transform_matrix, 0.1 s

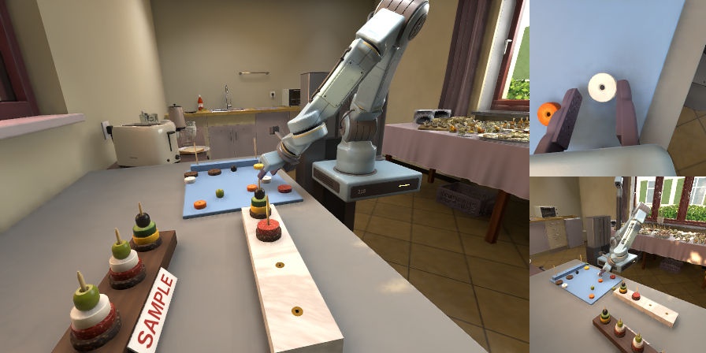R 210 -385 41, -60 -31 -74, -47 88 0, 41. Camera 903 -577 269, -92 22 -32, 24 97 -4
matrix: -0.651 -0.468 -0.597 0.210 -0.349 0.883 -0.313 -0.385 0.674 0.005 -0.739 0.041; gripper: 0.041

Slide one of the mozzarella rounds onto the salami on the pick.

matrix: -0.645 -0.484 -0.592 0.206 -0.360 0.875 -0.323 -0.389 0.674 0.005 -0.739 0.030
